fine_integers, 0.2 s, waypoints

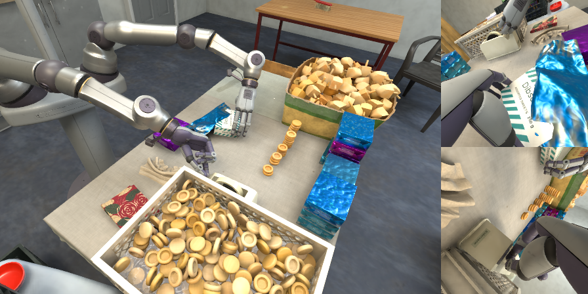R 788 201 99, 91 -17 -39, 4 95 -32, 0, tips 18 42 137, 23 55 138, 5 36 96, -11 29 81. L 602 489 29, -8 -15 -99, -75 67 -4, 106, tips 17 19 131, 29 -125 132, 6 -121 134, -18 -118 133. Camera 1157 -66 657, -54 46 -70, 62 78 4
78761,20138,9862,-1712,19754,-3494,0,1751,4245,13670,2268,5464,13783,550,3610,9623,-1089,2902,8092,60187,48882,2854,12222,-27434,1628,10560,1671,1904,13140,2947,-12461,13186,550,-12137,13401,-1785,-11815,13320

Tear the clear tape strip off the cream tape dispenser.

78784,20146,9851,-1720,19765,-3498,20,1751,5311,13309,2179,4691,13406,550,3410,9123,-1089,2802,7592,60160,48913,2748,12233,-27416,1550,10560,1580,1317,13321,2850,-11083,13664,550,-11821,13405,-1815,-11807,13325
